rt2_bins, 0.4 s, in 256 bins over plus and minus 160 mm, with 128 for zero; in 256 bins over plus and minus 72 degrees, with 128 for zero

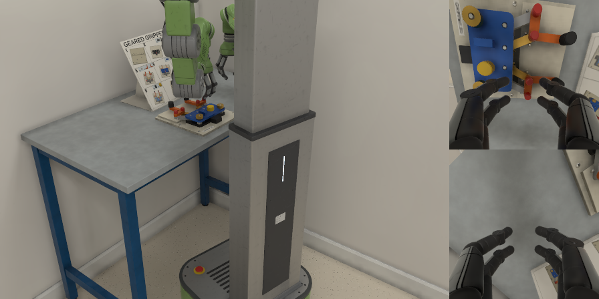R 421 -268 92, 0 0 -100, 33 95 1, 37, tips 18 -26 147, 18 26 147, -18 26 146, -18 -26 147. L 346 -53 86, 6 2 -100, 96 28 6, 48, tips 19 32 146, 18 -32 147, -18 -32 147, -18 32 147. Base. Camera -1074 956 776, 69 -55 -48, -62 -78 -1

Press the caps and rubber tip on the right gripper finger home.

0 128 128 128 128 128 128 181 128 128 128 128 128 128 128 128 128 128 128 128 157 124 123 129 124 124 155 128 128 128 128 128 128 128 128 128 128 128 128 128 128 128
